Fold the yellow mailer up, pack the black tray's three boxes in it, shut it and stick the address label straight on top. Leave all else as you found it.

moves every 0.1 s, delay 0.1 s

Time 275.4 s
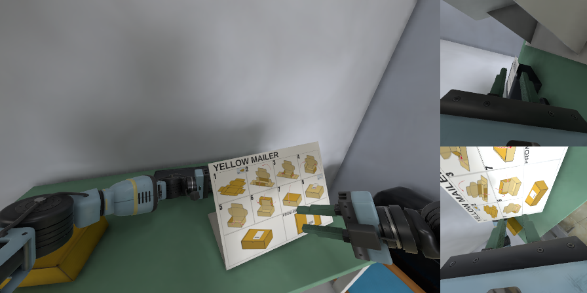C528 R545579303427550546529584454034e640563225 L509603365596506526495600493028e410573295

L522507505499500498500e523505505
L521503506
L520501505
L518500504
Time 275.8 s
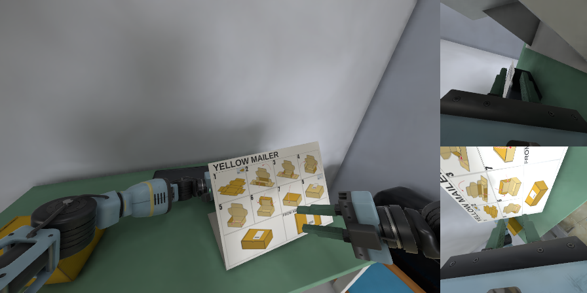C528 R545579303427550546529584454034e640563225 L518605367597505525497600492028e419574297

L516500504
L510500503
L504500501
hold
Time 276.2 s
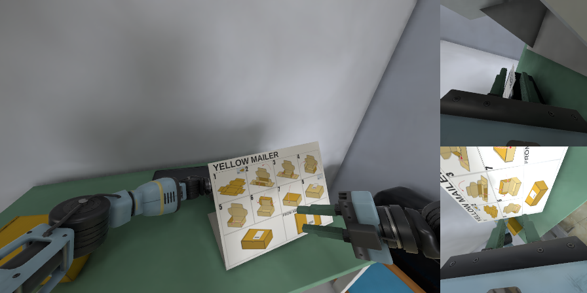C528 R545579303427550546529584454034e640563225 L523605368597505526497600492028e424575298

L500500500499500500472
hold
hold
hold
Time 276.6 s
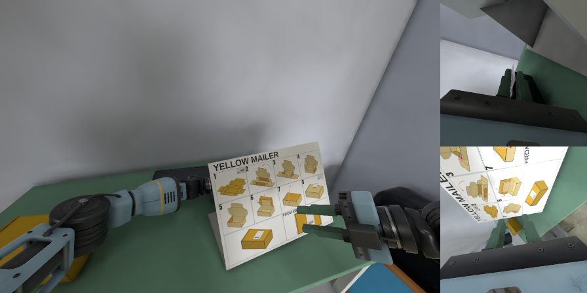C528 R545579303427550546529584454034e640563225 L523605368597505525497600491001e424575298

hold
hold
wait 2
L500499500
L499492501
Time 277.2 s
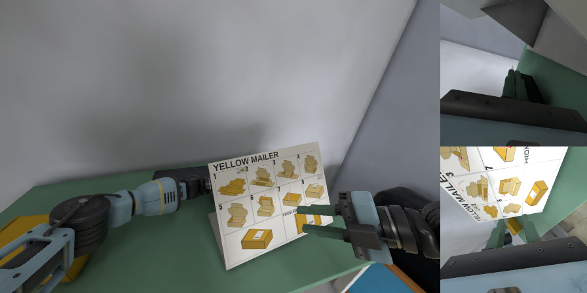C528 R545579303427550546529584454034e640563225 L523605368597505525497600492000e424575298

L499483502
L499475503498499499500
L499472501495499497500
L498470499492499496500
